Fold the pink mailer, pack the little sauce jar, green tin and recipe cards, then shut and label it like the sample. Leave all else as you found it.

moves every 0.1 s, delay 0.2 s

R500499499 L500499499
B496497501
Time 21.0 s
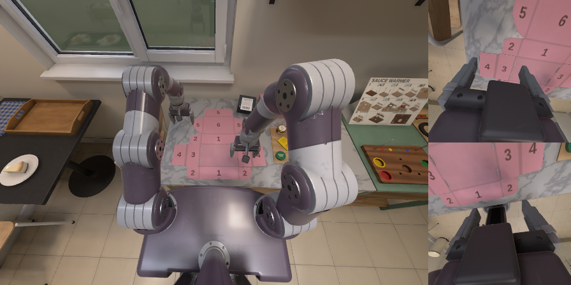C560 R529664326500600501600500496094e535543296 L454670380500600501600500495094e452566329

B487491505
B479486508
B478486507
B487492504
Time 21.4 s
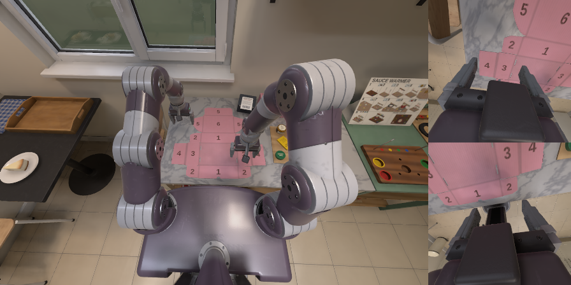C561 R529664325500600500600500496094e536543295 L455670379500600500600500495094e452566328

hold
hold
hold
hold
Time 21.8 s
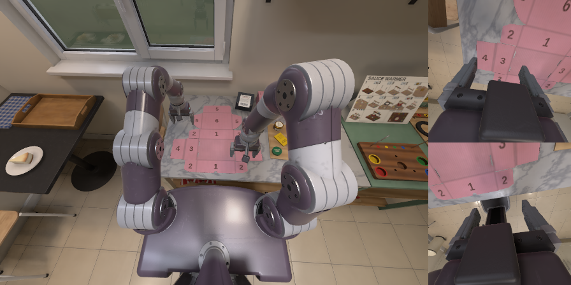C560 R529663327500600501600500496094e534543298 L454669381500600501600500495094e451566331

hold
hold
hold
hold
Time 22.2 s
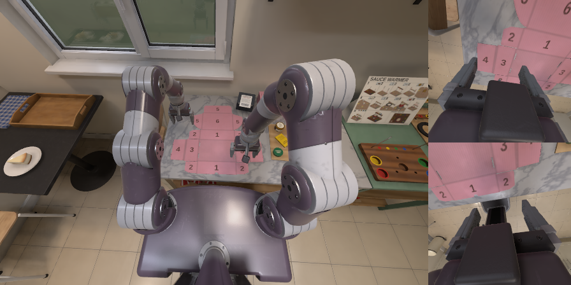C560 R529663326500600501600500496094e535543296 L454669380500600501600500495094e451566329

hold
R503506512 L503505500
R506512526500500501495 L506511500500500499494
R508518538500500502500 L509517501500500498500
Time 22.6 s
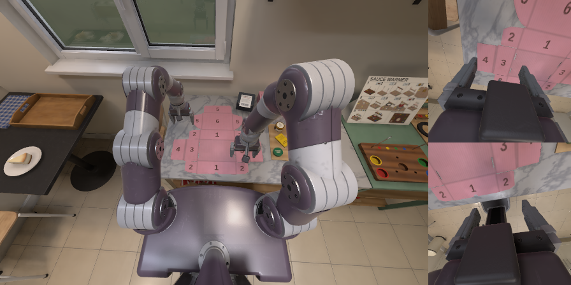C560 R529664327500600500600500496094e535543296 L454670380500600501600500495094e452566328

R509521546500500502496 L510521502500500497491
R510523548501500502500 L511524503500500497500
R510523548501500502497 L511526503500500497497
R510522548 L510527502
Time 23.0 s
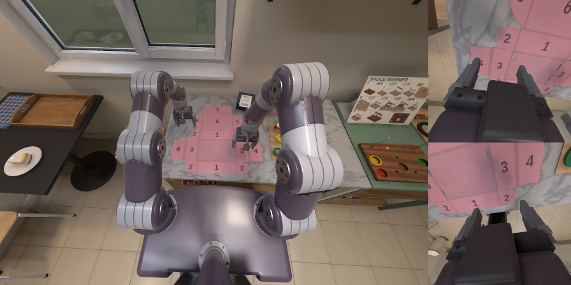C560 R533672344497600499600503496086e537552309 L458679381503600500600497495083e453572331

R510522549501501501500 L508527503500500498500
R510524549502501502500 L505528505
R510526547502500502497 L502527506
R509533539 L500524505
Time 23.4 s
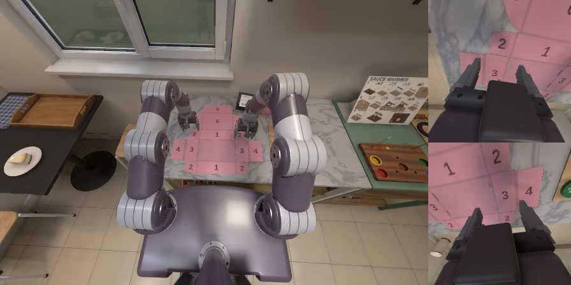C560 R537683365495600499600505495083e541567323 L462691383506600499600494495080e454582336

R507539530 L498521504
R505536519 L498516503
R503528510501500500500 L499511502
R502515504 L499505501
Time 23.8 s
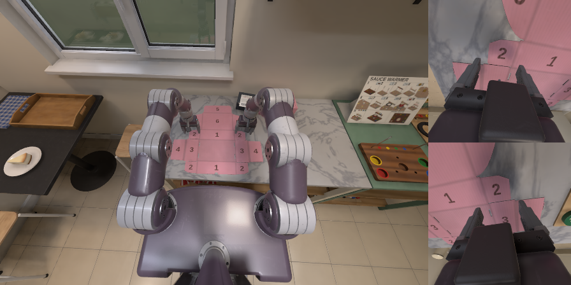C560 R541698381493600499600507496080e544588332 L462702386507600499600493495080e454593338

R501505501
R500499500 L500499499
hold
hold
